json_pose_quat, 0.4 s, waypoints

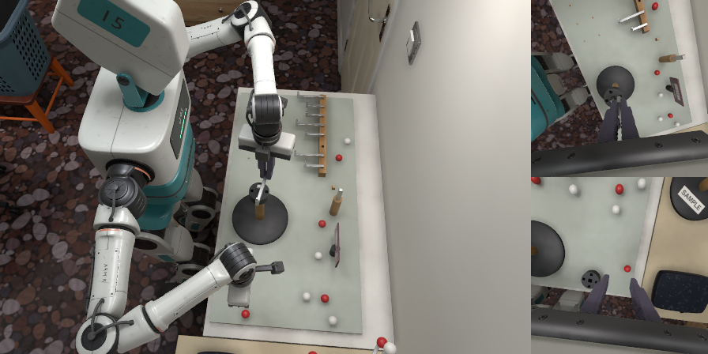R 336 -385 158, 0 0 -100, -1 -100 0, 45. L 377 -98 293, 0 -3 -100, 98 -21 0, 7. Base. Camera 414 -648 1235, -4 50 -87, 100 6 0
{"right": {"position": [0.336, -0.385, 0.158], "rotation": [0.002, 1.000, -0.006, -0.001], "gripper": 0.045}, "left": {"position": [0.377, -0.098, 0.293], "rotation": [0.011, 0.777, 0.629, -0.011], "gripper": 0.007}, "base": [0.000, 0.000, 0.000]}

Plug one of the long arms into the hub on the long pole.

{"right": {"rotation": [0.001, 1.000, -0.006, -0.001]}, "left": {"position": [0.356, -0.131, 0.258], "rotation": [0.013, 0.714, 0.700, -0.014], "gripper": 0.000}}
